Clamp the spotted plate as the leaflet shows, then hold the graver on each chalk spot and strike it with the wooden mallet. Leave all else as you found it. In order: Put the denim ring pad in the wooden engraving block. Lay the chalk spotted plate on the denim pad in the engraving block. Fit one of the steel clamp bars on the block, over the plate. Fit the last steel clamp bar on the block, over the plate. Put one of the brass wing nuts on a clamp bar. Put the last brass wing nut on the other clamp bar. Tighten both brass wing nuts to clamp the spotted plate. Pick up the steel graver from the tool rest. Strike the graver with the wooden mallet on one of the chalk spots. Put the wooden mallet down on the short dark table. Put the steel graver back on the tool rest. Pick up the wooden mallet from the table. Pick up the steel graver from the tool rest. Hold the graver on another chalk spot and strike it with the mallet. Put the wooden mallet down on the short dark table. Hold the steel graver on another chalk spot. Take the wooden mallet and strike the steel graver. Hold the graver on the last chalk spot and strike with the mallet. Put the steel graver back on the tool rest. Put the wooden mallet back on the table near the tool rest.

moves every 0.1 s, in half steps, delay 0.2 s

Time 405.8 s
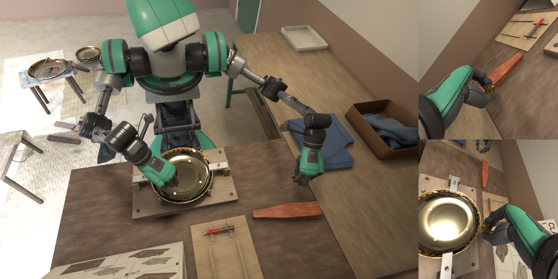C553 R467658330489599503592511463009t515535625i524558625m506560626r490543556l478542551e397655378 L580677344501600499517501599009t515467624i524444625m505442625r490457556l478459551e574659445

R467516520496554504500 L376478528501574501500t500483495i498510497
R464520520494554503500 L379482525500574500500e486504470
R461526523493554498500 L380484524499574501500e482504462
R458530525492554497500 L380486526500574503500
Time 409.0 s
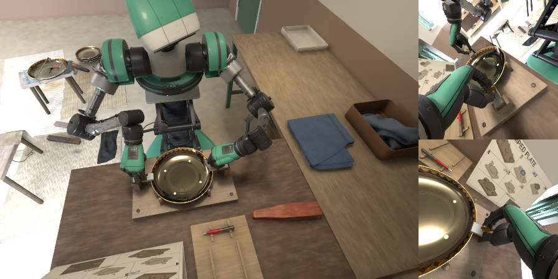C553 R442679344496600498501498400009t513535625i524557625m507561626r490543556l478542551e371674394 L511680359493600504600507494009t516468624i523445626m505443625r490457556l478459551e559668427

R499500501500560500500m499487495e487342444 L500500503500560500500e487444463
R497500503500566500500t506518494e509346456 L501500501500564500500t500482494m501507497e480442461
R496498501500562500500t504512496i498494498m500492497e524374470 L501500501500558500500t500488496i499507497m500505498e479446465
R496498501501538499500t500503499i499498499m500498499 L501500501500536500500t500497499i500502499m500501499
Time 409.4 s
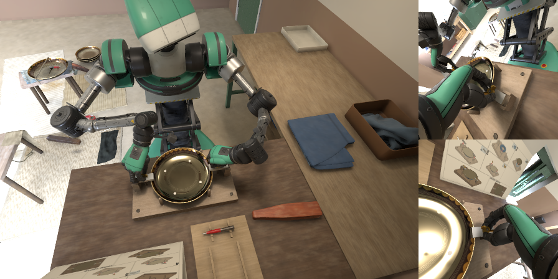C553 R442680344495600499459497409008t512536624i524557625m506561626r490543556l478542551e372654384 L512680359495600506587507452009t516468624i523444626m505443625r490457556l478459551e557657418

R497498503501514499500t498500500i499500500m500502500e507476496 Lt501501500i500499500m499500500
Rt498499500i500501500m500503500 Lt501502500i499499500m500499499
Rt498499500i500501500m500503500 Lt500502500i499498500m500499500
R500500503t499499499i500502499m500504500 Lt500502500i500498500m500498500
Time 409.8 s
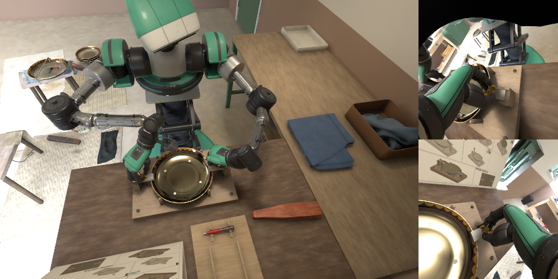C553 R442679344495600500439497421012t513533625i524559625m506561626r490543556l478542551e376637380 L512680359496600507575508434011t516469624i524443626m505441625r490457556l478459551e553650413

Rt500493499i500506499m500506500r500499502l500499501 Lt500506500i500491500m500493500r500501502l500501502
Rt502493500i500507500m500504500r500497503l500498505 Lt499505500m501492500r500503503l501503503
Rt502495500i499507500m500501500r500499505l500499504 Lt499502500i500493500m501494500r500502506l500502505
Rt502499500i499502500r500499503l501498504 Lm501498500r500501504
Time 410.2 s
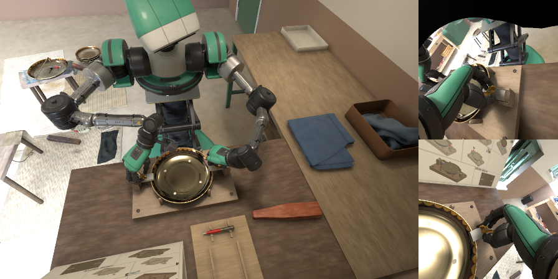C553 R441680344495600501439498421023t512528624i525565625m506568626r490542558l478541552e375637380 L512681359497600507575507434024t516474624i523436626m505435625r490458558l478460553e554650413

R501496501r500500502l501499504 L500496500l500500502
R501488501i500499501r500500502l501499504 L499488501r500500502l501500502e504488499
R500476500t501500500r500500502e501480499 L499478501r500500502e504478499
R500466500r500500502e500466500 L500466500r500500502e506468497
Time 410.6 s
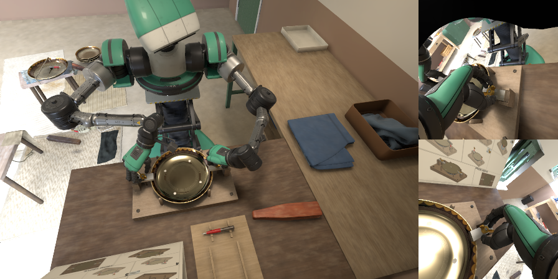C553 R442679344495600501439498421025t514527624i524567625m506567626r490541561l479539557e375637380 L512680359497600507575507434026t515474624i523433626m506433625r490459561l478461556e554650413

R500464500r500500502l500500501e501464501 L500464500r500500502l500500502e504468499
R500478503r500500502 L500478500r500500502e504480502
Rr500500502 Lr500500502
L500500500
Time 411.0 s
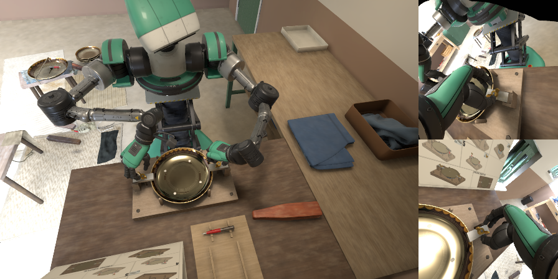C553 R442673344495600501439498421025t515527624i524567626m506567626r490541564l479539559e376632380 L512674359497600507575507434026t515474624i523433626m506433625r490459564l479461558e555644413

Rr500499501
R497500497t500497500i500503499m500504499 L497498503496500498500t500504500i501496499m500496500
R490500493497500494500t500494500i500506499m500506499e484494506 L493502507490500495500t500506500i501494499m500494500e515492511
R488508490499498490500i500506500m500506500e473492512 L490510510486498494500i500495500e522488518
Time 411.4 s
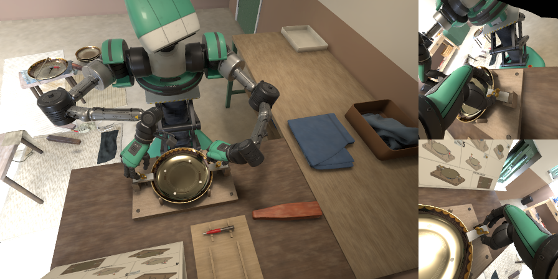C553 R441673344495600501439498421026t515526624i524567626m506567626r490540566l479539559e375631380 L512674359497600506575507434027t515474624i523432626m506432625r490459565l478461559e555643413

R492524491499490493500e473494512 L490524507490490495500e520498519
R502534490499480496500e481500509 L490532498496480498500e514510515
R513526485499476499500 L483526488501476501500e504512504
R519508477500476500500 L475508482501476501500
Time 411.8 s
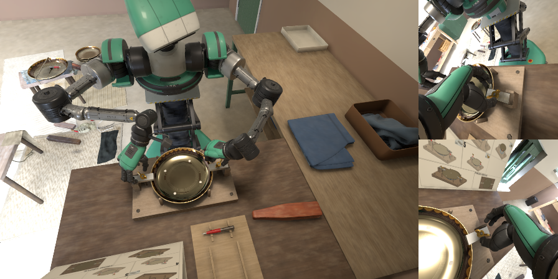C553 R440676343500600500443500418037t515521624i524573625m506573625r490540566l479539559e372630382 L510677360500600500578500437037t515479624i523427625m506427625r490459565l478461559e558642416

R517498471500478500500 L469498487500478500500
R507496469500478500500 L468496497499478501500
R495498472500478500500 L470498509499478501500
R485498475499476499500 L475500517500476500500t499498500
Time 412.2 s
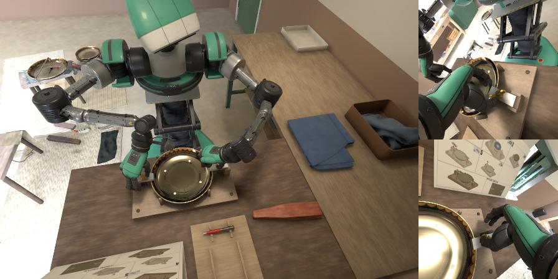C553 R443678337500600500457500410038t515520624i524573626m506573625r490540566l479539559e371631382 L505679358500600501587500451038t515480624i523427626m506427625r490459565l478461559e558644416

R477500481499476499500t501504500 L484500523500476500500t499495500
R472500490499478499500t501505500 L492500527500476500500
R473500503500478500500t499506500 L505500526500478500500t503493500
R475500515500478500500t497505499 L516500523500478500500
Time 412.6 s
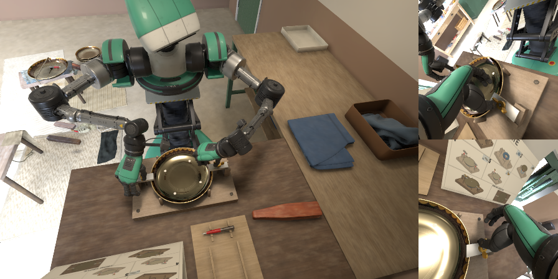C553 R441678333500600500473500404041t517517625i524573626m506573625r490540566l479539559e366631384 L501679361500600500594500466041t512483625i523427626m506427625r490459566l478461559e562645419

R482500522500476500500t495504499 L525500515501476501500t506496500
R489500529500476500500t494502499 L531500507501476501500t506498500
R500500533500476500500t493499500 L533500494500476500500t506502500
R513502532500476500500t494495501 L530502483500476500500t505505500
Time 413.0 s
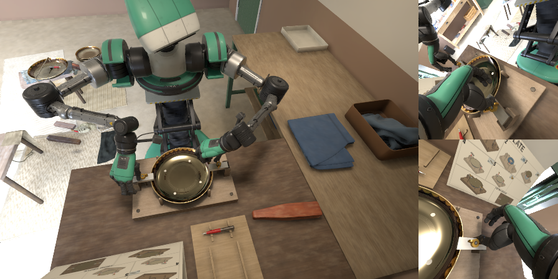C553 R437678335500600500488500401033t518526624i524573626m506573625r490540566l479539559e359632389 L504679364500600500598500482032t513474624i523427626m506427625r490459566l478461559e567645426

R526502528500476500500t497494501 L525502474500476500500t502506501
R532502520500476500500t499493501 L518502467500476500500t500508501
R537500507500476500500t501493501 L507500463500476500500t498508501
R535500497500478500500t503494501 L494500464500478500500t496506500
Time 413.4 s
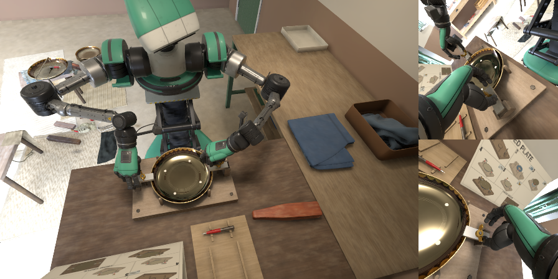C553 R440678341500600500505500400034t511525624i524573626m506573625r490540566l479539559e356632391 L508679361500600501600500498033t520475624i523427626m506427625r490459566l478461559e570645429

R533500486500478500500t505496500 L483500470499478501500t494504500
R528500480500478500500t506499500 L477500475499478501500t493501500
R517498474500478500500t507502500 L472500488500478500500t493498500
R505498470500478500500t506505500 L470500497500478500500t494496500
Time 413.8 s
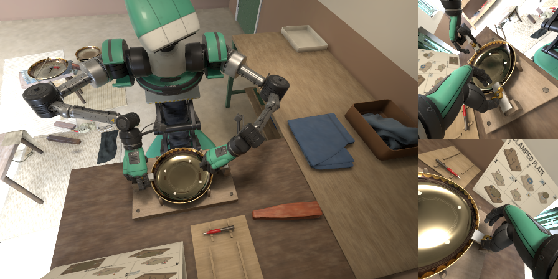C553 R447678340500600500522500402043t511515624i524573626m506573625r490540566l479539559e358633389 L507679354500600500599500515043t519485625i523427626m506427625r490459566l478461559e568645428

R494500473499478499500t505507500 L473498509500478500500t496494499
R484500477499478499500t502508499 L480500516500476500500t499492499
R476500486500476500500t500509499 L488500522500476500500t502491499
R472500493500476500500t497508499 L496500528500478500500t505491500
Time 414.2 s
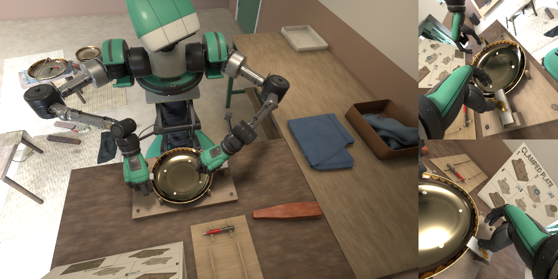C553 R448678335500600500537500407043t519515625i524573626m506573625r490540566l479539559e359634389 L502680354500600501595500530043t510486624i523427626m506427625r490459566l478461559e569645428

R471500507500478500500t495506499 L507500529500478500500t508494500
R472500517500478500500t493503500 L517500525500476500500t509496501
R479502527500476500500t492500500 L526502517500476500500t510499501
R487502531500476500500t492496501 L532502508500476500500t510503501
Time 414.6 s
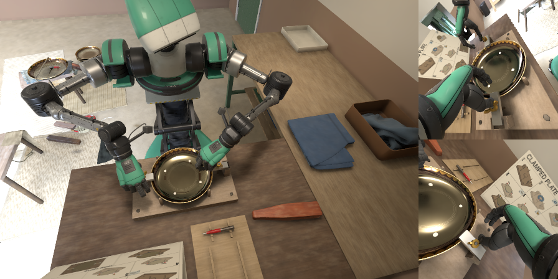C553 R443678334500600500551500414032t521526623i524573626m506573625r490540566l479539559e354634392 L502679358500600500589500545032t509475623i523427626m506427625r490459566l478461559e572645433

R500502535500476500500t494493501 L537502496500476500500t507507501
R513502534500476500500t497491501 L536502486500476500500t503508501
R523502531503478500500t500491501e501494499 L529502476500476500500t499509501
R530502521503478500500t502492501 L521502470500476500500t496508501
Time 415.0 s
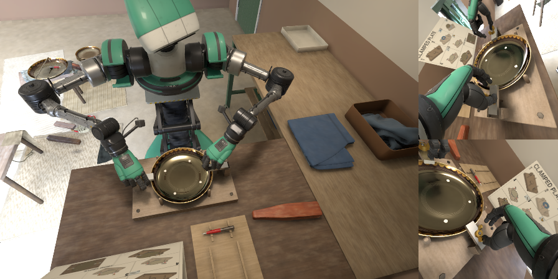C553 R442678340500600499565499424032t511526624i524573626m506573625r490540566l479539559e350635397 L508679358500600500580500559031t521473624i523427626m506427625r490459566l478461559e576644439

R535500511500478500500t504495501 L508500465500478500500t494507501
R535500500500476500500t506498501 L499500466500478500500t493503500
R532498490500476500500t507501500 L487500471500478500500t492499500
R523498484500480500500t507504500 L482500478500480500500t492495499e491492481
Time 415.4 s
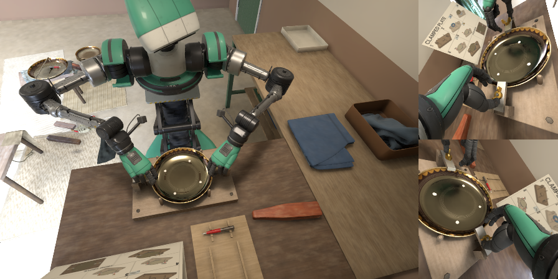C553 R448679344500600500578500437044t510515625i524573626m506573625r490540566l479539559e352635394 L511680352500600500568500573044t520486625i523427626m506427625r490459566l478461559e575644437

R512500489t505507500 L486500488t494493499
R503500494499496499500t503509499 Lt497491499
Rt500509499 Lt500491499
Rt499508499 Lt502491500
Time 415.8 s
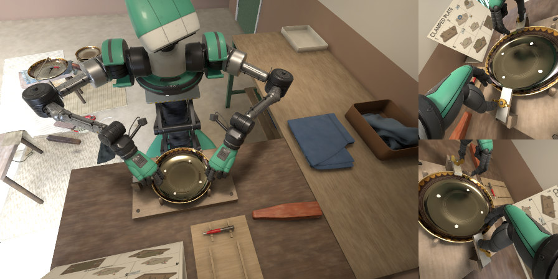C553 R452679342500600500583500445044t518515625i524573626m506573625r490540566l479539559e355635392 L509680349500600501561500579043t511485624i523427626m506427625r490459566l478461559e573643435

Rt498507499 L497498500500498500500t503492500
R500500492500494500500t498506499 L490498501500492500500t504493500
R501500480500486500500t497506499 L480500502500484500500
R497500476500480500500 L477500508500480500500t504496499
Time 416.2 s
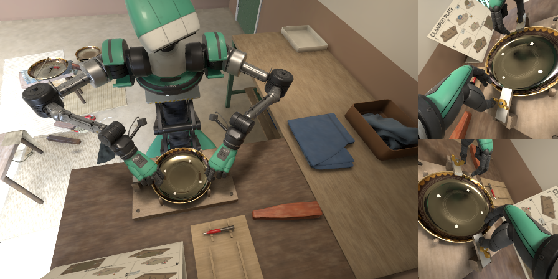C553 R452679342500600499584499445038t518520624i524573626m506573625r490540566l479539559e355635392 L508680349500600501560500580037t512479624i523427626m506427625r490459566l478461559e573643435

R488500478500476500500t496504500 L478500515500478500500t505497499
R478500485500476500500 L486500524500476500500
R469500493500476500500t495499500 L495500530500476500500t505501500
R467500506500476500500t495497500 L506502530500476500500t505503501
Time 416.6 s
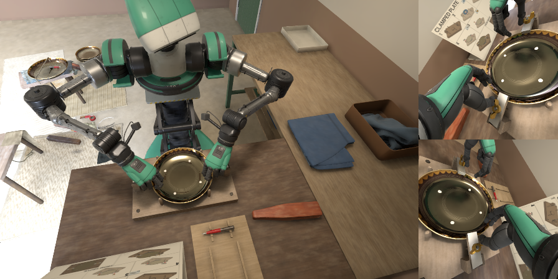C553 R451679338500600499591500458032t517526624i524573626m506573625r490540566l479539559e357636391 L505680351500600500549500587032t513474623i523427626m506427625r490459566l478461559e573643434

R470500514500476500500t496494500 L516504529500476500500t504505502
R476502525501476501500t497493501 L526504522500476500500t502507502
R483502532501478501500t499492501 L533500513500476500500t500508501
R496502537500478500500t501492501 L538500500501478499500t498507501
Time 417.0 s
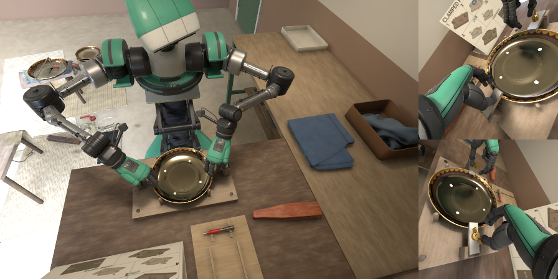C553 R445678339500600499596499473032t513527623i524573626m506573625r490540566l479539559e354637392 L506680356500600500533500594032t519474624i523427626m506427625r490459566l478461559e575642438

R506500538500476500500t503493501 L536500492500478500500t497506500
R516498535500476500500e504496496 L531500480500476500500t496505500
R524498526501478499500t505498501 L525498474500476500500t495503500
R531500515501478499500t506501500 L513498469500478500500t494500500
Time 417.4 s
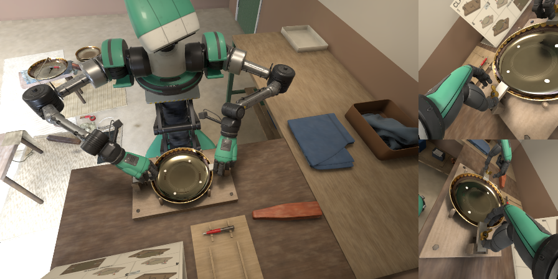C553 R444679346500600499599500490041t510518624i524573626m506573625r490540566l479539559e352638394 L513680356500600500518500598039t520481625i523427626m506427625r490459566l478461559e577642441

R532502506501478501500t506503500 L501500469500478500500t494497500
R528500495501476501500t505506500 L491500473500478500500t495494499e484496465
R525498485500476500500t503508499 L484500480500478500500t497492499e482494465
R516498479499478499500t501509499 L476500489500478500500t500491499
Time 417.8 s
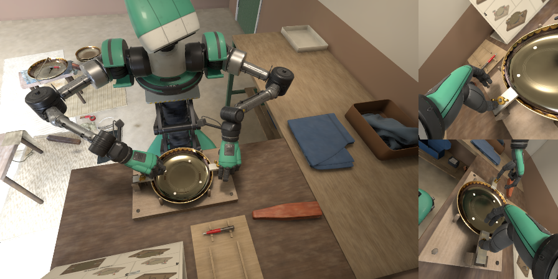C553 R450679349500600500600500506045t516513625i524573626m506573625r490540566l479539559e356638391 L515680350500600500501500600045t513487625i523427626m506427625r490459566l478461559e575642437

R505498473499478499500t498509499 L473498498500476500500t503491499
R493500474500478500500t496507499 L473500509500476500500t506492500
R483500475500476500500t494505499 L474500519500478500500t508495500
R474502481500476500500 L482502528500478500500t509497500
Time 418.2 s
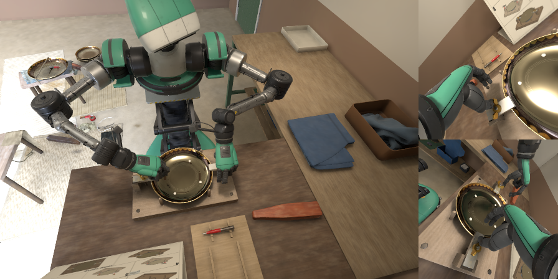C553 R453679345500600500598500522037t521522624i524573626m506573625r490540566l479539559e363639387 L512680348500600500485500599037t508479623i523427626m506427625r490459566l478461559e571642431

R466502490500476500500t493498500 L490502534500478500500t509500501
R465502503500478500500t494495501 L501504534500476500500t509505501
R464502514500478500500t496492501 L511504533501476501500t507510502
R471502524500478500500t499491502 L523504528503476500500t503512502
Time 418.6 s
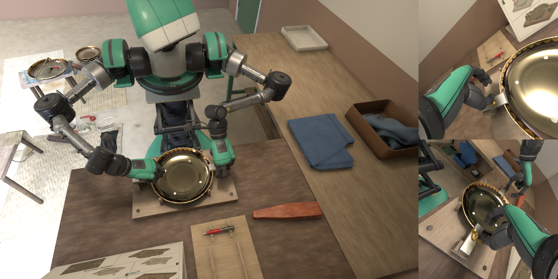C553 R447679342500600500592500539030t513528623i524573626m506573625r490540566l479539559e365640385 L510680354500600499467500594027t517469623i523427626m506427625r490459566l478461559e570642429

R480500532500476500500t501491501e487494507 L532502520501478499500t499511502
R492498535500476500500t503494501 L535500506500478500500t497509501
R503498535501478501500t505496501 L536500494500478500500t495506501
R514498530501478501500t506499501 L529498484500476500500t494503500e496492493
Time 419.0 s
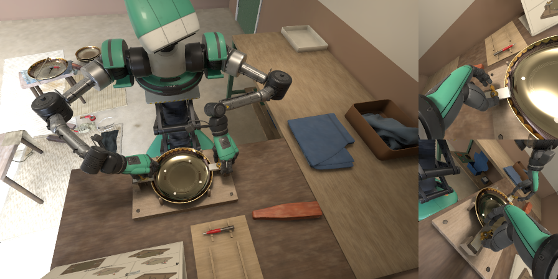C553 R443679347501600500585500552039t509519624i524573626m506573625r490540566l479539559e363640386 L515680357500600500454500589038t522480625i523427626m506427625r490459566l478461559e571642431

R522500524500478500500t507502500 L522500480500476500500t493498500
R526500514500476500500t506505500 L511500474500478500500t493494499
R530500505500476500500t504508499 L501500472500478500500t495490499
R527500494500478500500t502510499 L490500474499478499500t499488499
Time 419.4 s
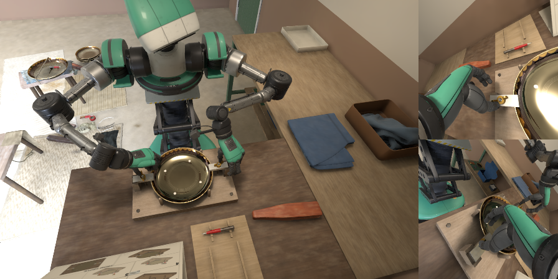C553 R445679352500600500576500565046t515512625i524573626m506573625r490540566l479539559e364640385 L520680354499600500440499580048t516490625i523427626m506427625r490459566l478461559e571642430

R522500482500478500500t498510499 L482500481499476499500t503487499
R512486481500476500500t496508499 L479486489500476500500t507489500
R506466483500476500500t492504500i500498500m500499500 L482468495500478500500t509495501i500502500m500501500e474478469
R483462472499484499500t489504500i500494500m500495500 L474464519499484501500t509496501i500505500m500505500e487458482
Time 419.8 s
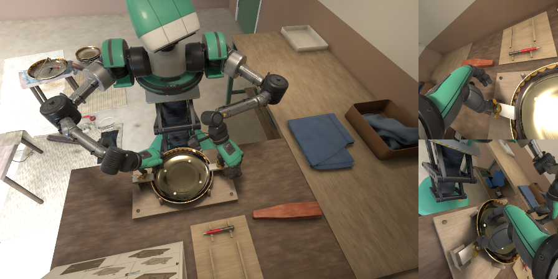C553 R449679352500600500564500577038t525520624i524573626m506573625r490540566l479539559e372640382 L518680351500600500428500569038t505480623i523427626m506427625r490459566l478461559e566642424

R449478454499492499500t489501501 L460480556t507497501i500506500e500448497
R444496457t494502501i500494500m500495500 L462496559i500506500m500505500e501462501
Rt499501500i499498500m500499500 L480500532t501501500i500501500m500501500e501482501
R493496495t500507498i499495499m500496499r500500499l500500499 Lt500495499i500503499m500503499
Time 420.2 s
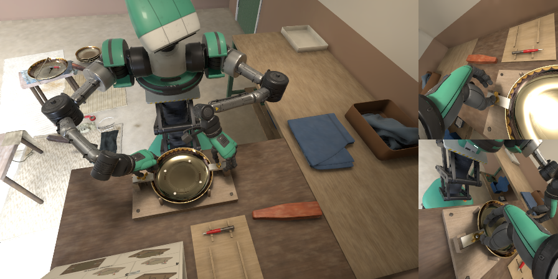C553 R443674345501600500557500582027t516526624i524568626m506569625r490540566l479539559e375638380 L513675357500600499422500562026t515473624i523432626m506431625r490459566l478461559e564636420

R501500501t500501500i500499500m500499500r500500501l501500500 Lt500499500i500501500m500502500
Rt500505499i500497499m500497499r500501500 Lt500495499i500504499m500502499
Rt500497501i500501500m500500501r500500501 Lt501491498i500506499m500504499r500500497l501499498
R500498500500514500500t500498500i500501500m500499500 L499498501501496499500t500502500i500499500m500500501r500500501l501500501
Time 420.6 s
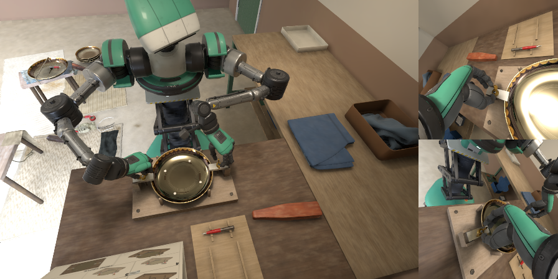C553 R442674344500600500556500583020t515530624i524564625m506566625r490540566l479539559e375638380 L512675359500600500422500562021t515470624i523435625m506434625r490459566l478461559e564633421

R500498500499554501500 L499498501500488500500t500504501m500500501e493488493
R500500500499592501500e419498539 L500500500500480500500r500500502e486474488
R499500501500610500500 L499498499500476500500e485470487
R497498503500614497500 L497498500500476500500e482470487
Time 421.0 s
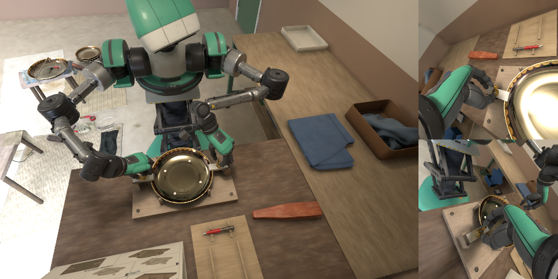C553 R442674344499600499574501567022t515528624i524565625m506565625r490540566l479539559e371638382 L512675359500600500418500558020t515470624i523435625m506435625r490460566l479461560e563633420

R499498501499616499500 L499498501500476500500e483472488
R501498501499614499500 L501498501500476500500e481470488
R503498503499610499500 L501500501500476500500e481472488
R501498501499606499500 L500500500500476500500e482472489
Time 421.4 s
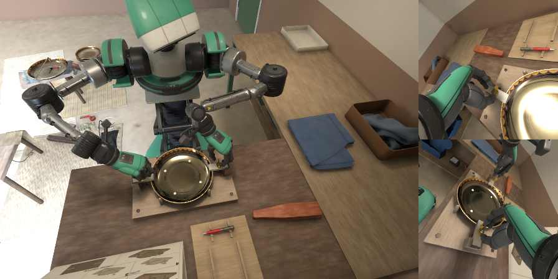C553 R441674344499600500600501494022t515528624i524565625m506565625r490540566l479539559e354636393 L511675359500600500410500543022t515472624i523435625m506435625r490459566l479461560e560627417

R500498503499604499500 L500500500501478501500e483476491
R501500501499602499500 L500500500501478501500e485478492
R503516500499572499500 L500518500500486500500e486480494
R503540500499534499500t500501500i500499500m500499500 L500542500t500498500i500501500m500501500e489490494
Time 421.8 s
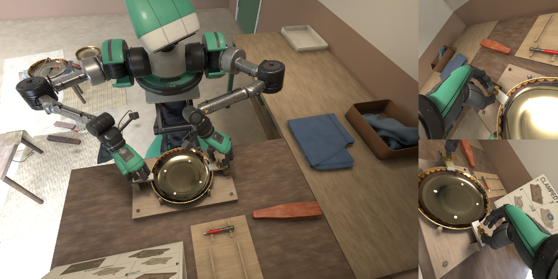C553 R441674344500600500570500428022t515528624i524565625m506565625r490540566l479539559e348633398 L511675359499600500404499528022t515472624i523435625m506435625r490459566l479461560e557621415

R500540500t500504500i500496500m500495500 L500538500t500495500i500504500m500505500e494496497
L499518501500500500500e499500499
R499502501t500504500i500496500m500495500 Lt500496500i500504500m500505500e501498501
Rt500499500i500496500m500495500 Lt500496500i500504500m500500499
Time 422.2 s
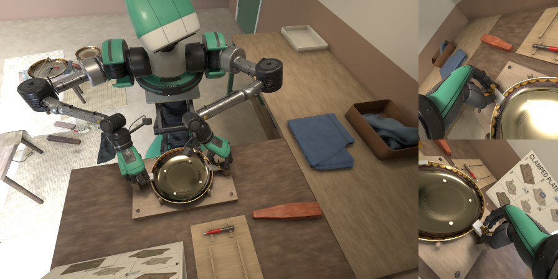C553 R442680344501600500551499414018t515530624i524563625m506562625r490540566l479539559e349633397 L511681359500600500403500523017t515469624i523437625m506438625r490459566l479461560e554619414

Ri500496500m500499500 Lt499501500i500502500
Ri500495500m500500499 Lt500494498i500502499m500504498r500500499l500500499
Ri500495500 Lt501488496i499505498m500508498r500500497l500500497
Rt500505499i499498499m500495499r500500499 L500498500m500507498
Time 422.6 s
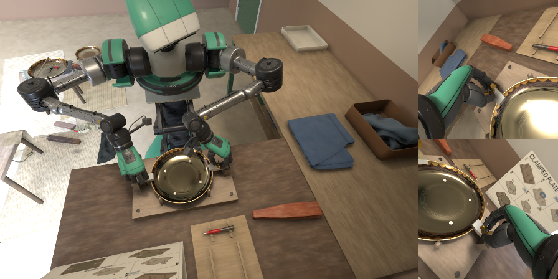C553 R442680344501600500551499414014t515530624i524559625m506560626r490540566l479539559e349633397 L511681359500600500403500523014t515467625i524439626m506438625r490459566l479461560e554618414

Rt501513497i499495498m499492498r500500497l500500498 Lt501488496i499505498m499507497r500500497l501500497
Rt502519494i498492496m499489496l500500497 Lr500500497l501499497
Rt502516495r500500497 Lt501487496i499505498
Rt501512497i499493498m500492497r500500497l501500497 L500498500500502500500m500507498r500500497l500500498
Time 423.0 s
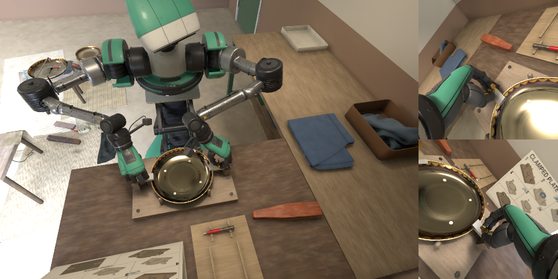C553 R442680344500600500551499414010t515533624i524557625m506559626r490540564l479539558e349633397 L511681359500600500403500523011t516466624i523440625m506440625r490460563l479461557e554619414

R500498500500520500500i499494498r500500497 L500498500500532500500t500488496r500500497l500500498e511474517
R500498500500542500500r500500497l501501498 L500498500500568500500
R501498501500558500500t501512496r500500497l500500498 L500498503500592500500r500499497l500499498
R501500501500562500500 L501498501500598500500t499486495i499507498
